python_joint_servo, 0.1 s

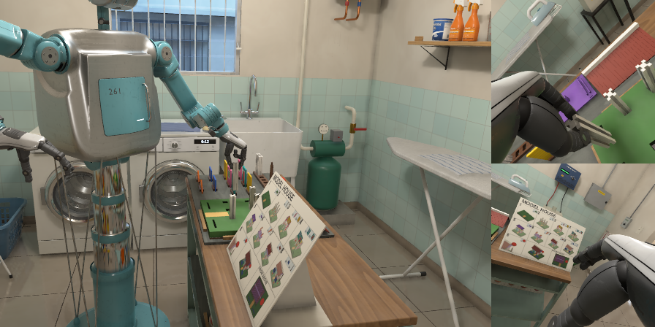R joints -1 113 -49 108 -144 -34 -121, 337 -431 1129, 16 36 -92, 88 38 30, 96, tips 15 -12 123, 21 106 124, 4 106 125. L joints 7 35 -29 121 -3 -100 79, 380 300 996, 0 0 -100, -69 -72 0, 7, tips 15 -30 124, 16 -58 126, 7 -45 63. Torso joints 495. Base. Camera 1279 -980 1450, -53 80 -27, 83 56 4
right.servo_j([-0.024, 1.979, -0.852, 1.883, -2.507, -0.592, -2.107])
right.gripper.move(0.096)
right.move_thumb(0.015, -0.012, 0.123)
right.move_index(0.021, 0.106, 0.124)
right.move_middle(0.004, 0.106, 0.125)
left.servo_j([0.122, 0.614, -0.506, 2.108, -0.053, -1.745, 1.376])
left.gripper.move(0.007)
left.move_thumb(0.015, -0.030, 0.124)
left.move_index(0.016, -0.058, 0.126)
left.move_middle(0.007, -0.045, 0.063)
torso.move(0.495)
base.move(0.000, 0.000, 0.000)

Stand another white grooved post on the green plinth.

right.servo_j([-0.025, 1.975, -0.853, 1.882, -2.507, -0.592, -2.109])
left.servo_j([0.190, 0.494, -0.612, 1.997, -0.142, -1.748, 1.407])
left.gripper.move(0.000)
left.move_thumb(0.016, -0.039, 0.122)
left.move_index(0.018, -0.048, 0.123)
left.move_middle(0.007, -0.045, 0.062)
torso.move(0.496)
